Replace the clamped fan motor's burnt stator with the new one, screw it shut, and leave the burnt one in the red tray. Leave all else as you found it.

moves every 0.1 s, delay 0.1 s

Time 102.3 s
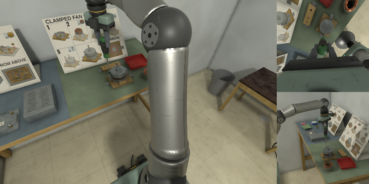C547 R462577393500600500584500446032e515532320

R500500500500556500500
R500499500500556500500
R500499499500557500500
R500500499499557500500
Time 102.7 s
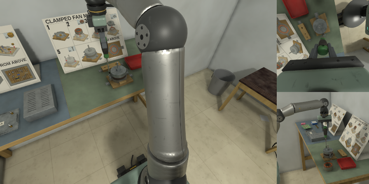C547 R462577393500600500513500401032e511530317

R499500500499556500500e497499499
R500500501500556500500
R500500500500557500500
R499500499499557500500
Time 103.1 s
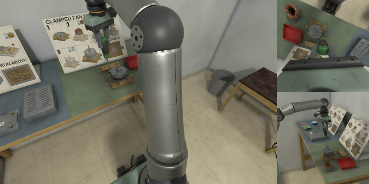C547 R462578393500600500433500426032e509530316

R500500500500556500500
R500499500500556500500
R500499500500557500500
R499500501500557500500
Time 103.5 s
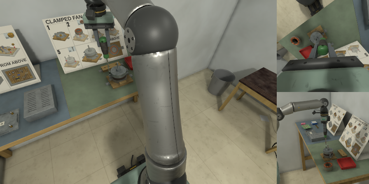C547 R462578393500600500400500504032e506530314

R499500500500557500500
R500500500500556500500
R500500501500556501500
R500500501500556501500
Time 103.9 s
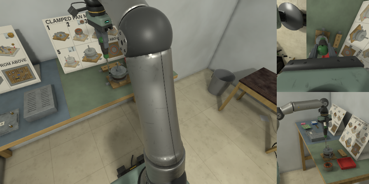C547 R462578393500600500439500579032e504530313

R500499500500556500500
R500499500500544500500
R500500500500521500500
hold
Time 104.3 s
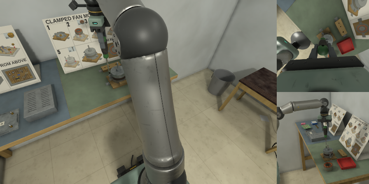C547 R462578393500600500505500600032e501529312

R500500500
hold
R500502500
R500506500
R500507500500487500500
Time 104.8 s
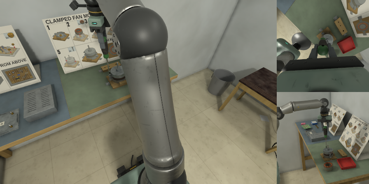C547 R462578393500600500507500600032e501529312

R500503500500464500500
R500502500500449500500e508502505
R500502500499444500500
R500502500499443500500
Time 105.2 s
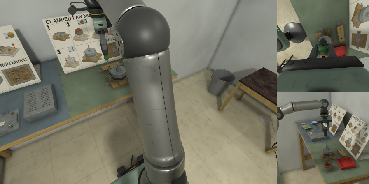C547 R462579393500600500461500592032e503529313

R500502499500442500500
R500502499500443500500
R500502500500443500500
R500502500499443500500
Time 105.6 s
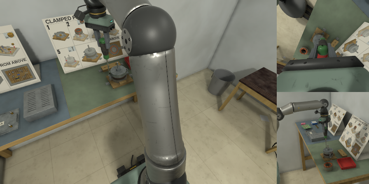C547 R462579393500600500404500529032e506529314

R501502500499443500500
R500502500500443500500
R500502500500443500500
R500502500500443500500
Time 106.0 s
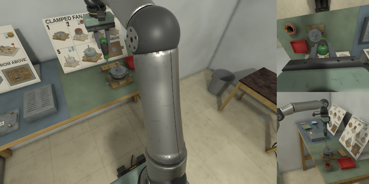C547 R462579393500600500416500446032e508530315

R501502500500443500500
R501502500499443500500
R500502500499443500500e510502507
R500502500500442500500
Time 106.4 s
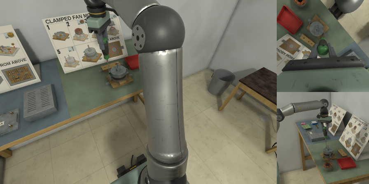C547 R462579393500600500487500401032e510530317

R501502500499442500500
R500502501499443500500
R500502500499443500500
R500502500499443500500
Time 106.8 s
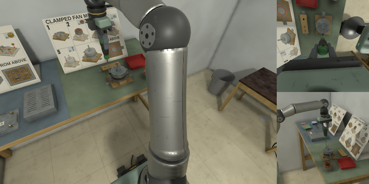C547 R462579393500600500568500427032e514531319

R500502500499443500500
R500502500499456500500
R500502500499479500500
hold
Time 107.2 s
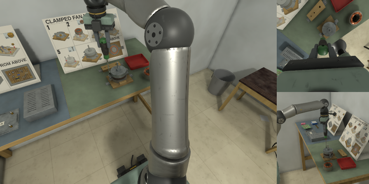C547 R462579393500600501600500497032e516532322

hold
hold
R501498499
R501494499499504500500
R500494500499524500500
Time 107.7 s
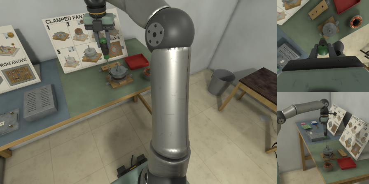C547 R462579393500600500600500502032e517532322

R500498500500545500500
R500500499500554500500
R500500499500556500500
R500500500500557500500
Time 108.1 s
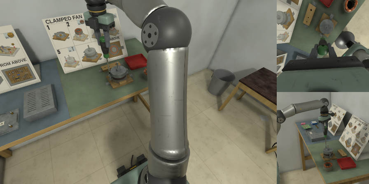C547 R462577393500600500585500447032e514532320

R500499500500557500500
R500499500500557499500
R500500500500556499500e496499498
R500500500500556500500
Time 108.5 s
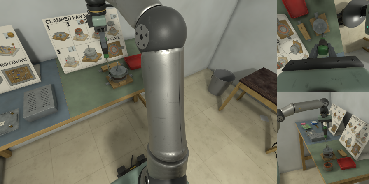C547 R462577393500600500513500401032e511531318

R500500500500557501500
R499500499500556500500
R500500500499556500500
R499500500499557500500
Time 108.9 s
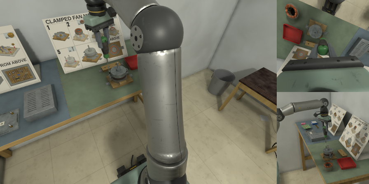C547 R462578393500600500433500426032e509530316

R500499500500557500500
R500499500500557500500
R500500500500556500500
R499500501500556500500
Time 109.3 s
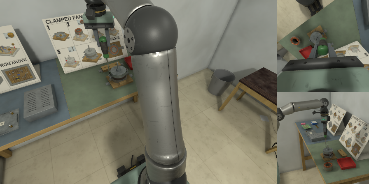C547 R462577393500600500400500504032e506530315

R500499500500557500500
R500500500500557500500
R500500500500556500500
R500500501500556500500
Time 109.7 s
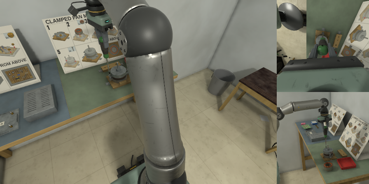C547 R462577393500600500439500579032e503530313

R500499501500553500500
R500500500500533500500
hold
hold
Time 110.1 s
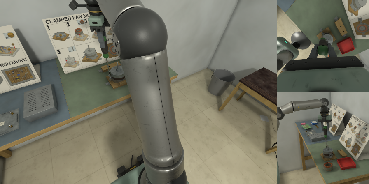C547 R462578393500600500505500600032e501530312

hold
R500504500500500500500
R500507500500496500500
R500505500500476500500
